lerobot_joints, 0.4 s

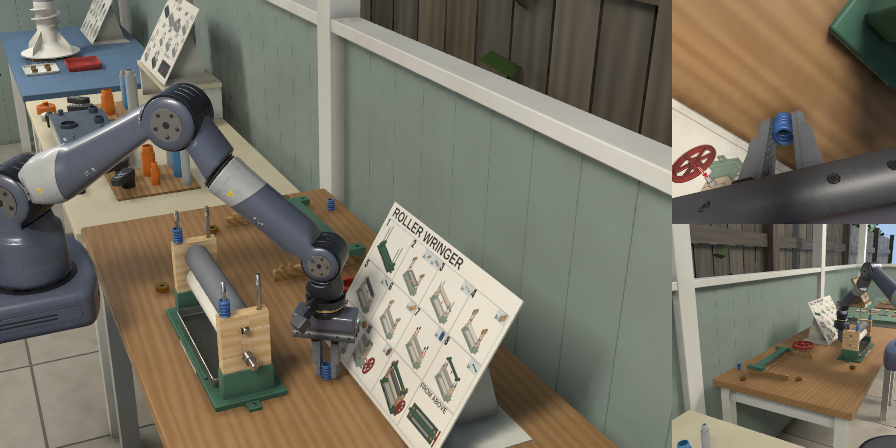R joints 38 68 59 0 52 -92, 513 -359 18, 0 0 -100, -81 59 0, 18. Torso joints 532. Base. Camera -2 -1599 898, 36 84 -41, 92 -40 -1
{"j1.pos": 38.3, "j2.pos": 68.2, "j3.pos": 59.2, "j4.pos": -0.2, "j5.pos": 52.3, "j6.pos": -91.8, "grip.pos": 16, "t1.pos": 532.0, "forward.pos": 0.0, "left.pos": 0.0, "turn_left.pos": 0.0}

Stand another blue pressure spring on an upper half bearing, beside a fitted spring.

{"j1.pos": 38.7, "j2.pos": 62.5, "j3.pos": 61.1, "j4.pos": -0.1, "j5.pos": 56.5, "j6.pos": -90.8, "grip.pos": 0, "t1.pos": 532.0, "forward.pos": 0.2, "left.pos": -0.1, "turn_left.pos": 0.0}
